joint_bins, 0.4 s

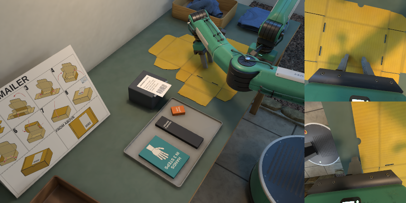R joints 106 15 -110 109 -80 70 0, 477 13 24, 0 0 -100, 100 -1 0, 0. L joints 87 11 -91 54 103 -103 43, 677 75 17, -37 0 -93, 1 100 0, 41. Torso joints 455. Base. Camera 335 1044 838, 37 -56 -74, -82 -57 1

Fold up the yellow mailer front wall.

126 129 127 126 127 126 126 0 127 127 128 126 127 128 127 96 128 128 128 128
